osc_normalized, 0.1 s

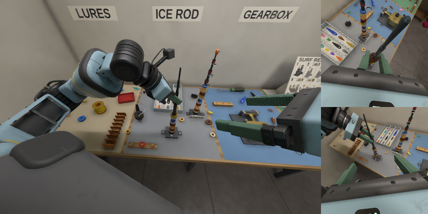R 414 -51 332, 38 68 -63, 87 -49 0, 110. L 496 114 244, 47 -49 -73, -71 -70 0, 27. Base. Head 26 46. Camera 202 35 505, 63 30 -72, 44 -90 0

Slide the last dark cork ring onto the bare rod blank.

[0.000, 0.000, 0.000, 0.000, 0.000, 0.000, -0.99, 0.001, -0.001, -0.065, 0.000, 0.000, 0.000, 0.58, 0.000, 0.000, 0.000, 0.000, 0.000]
